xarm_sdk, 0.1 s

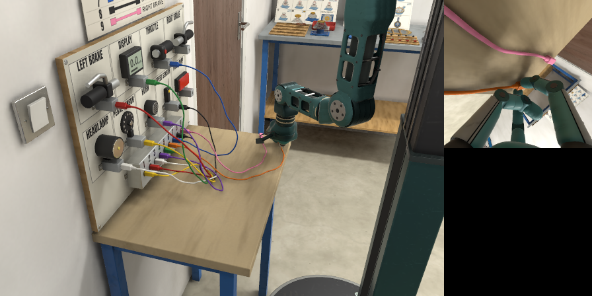R 277 -269 831, 15 -63 -76, 17 -74 65, 22, tips 0 29 107, 12 7 149, -12 7 149. Base. Camera 121 970 1511, 25 -83 -50, -96 -29 0
arm.set_servo_cartesian([276.7, -268.6, 831.0, 139.8, -0.2, 13.2])
arm.set_gripper_position(124)
arm.move_thumb(0.0, 29.3, 106.8)
arm.move_index(12.2, 7.1, 148.9)
arm.move_middle(-11.9, 6.9, 149.3)
base.move(0.0, 0.0, 0.0)

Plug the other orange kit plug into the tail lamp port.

arm.set_servo_cartesian([276.7, -268.6, 831.1, 139.8, -0.2, 13.2])
arm.set_gripper_position(35)
arm.move_thumb(0.0, 28.3, 103.8)
arm.move_index(-0.3, -0.7, 141.2)
arm.move_middle(0.5, -0.8, 141.6)
base.move(-0.1, 0.0, 0.0)
